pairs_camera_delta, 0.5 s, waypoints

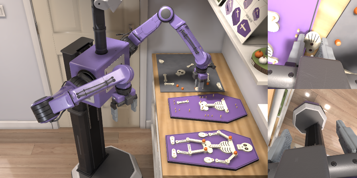R -42 108 1312, 1 81 59, -78 38 -50, 94. L 406 -9 1830, 1 80 59, -24 -57 78, 32. Base. Camera 1146, -1 -81 -59

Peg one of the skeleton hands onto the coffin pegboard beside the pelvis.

R: position x=+0 y=+0 z=+0 | L: position x=+8 y=+28 z=-19 rotation rx=-0.1 ry=+11.1 rz=+8.1 grip=-10 | base forward=+0 left=+0 turn_left=+0.0
